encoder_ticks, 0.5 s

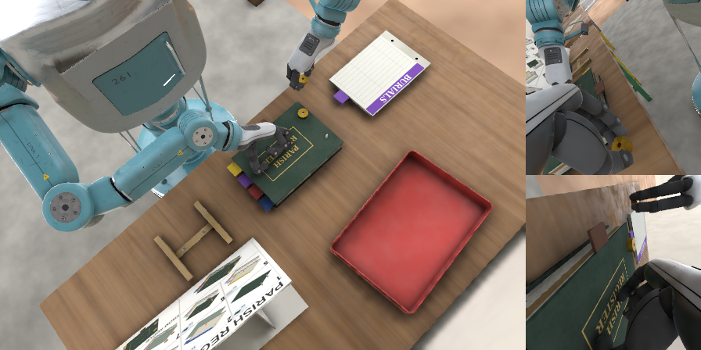R joints 83 10 -85 101 41 -54 -8, 503 126 859, 58 5 -81, -8 100 0, 30, tips 14 16 107, 16 78 107, 6 44 75. L joints 96 89 -91 123 116 -59 -55, 381 306 879, 0 0 -100, -20 98 -1, 16, tips 15 -30 124, 24 -60 125, 7 -61 126. Torso joints 212. Base. Camera 806 -39 1711, -32 13 -94, 61 79 -10
2989,2160,1080,3199,2512,1429,1954,30,14,16,107,16,78,107,6,44,75,3136,3064,1015,3443,3365,1376,1424,16,15,-30,124,24,-60,125,7,-61,126,212,0,0,2048

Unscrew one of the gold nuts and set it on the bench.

2983,2160,1076,3193,2508,1434,1953,32,16,15,108,16,80,109,6,44,74,3079,3010,986,3383,3377,1381,1282,1,17,-49,118,22,-50,122,6,-51,121,212,0,0,2048
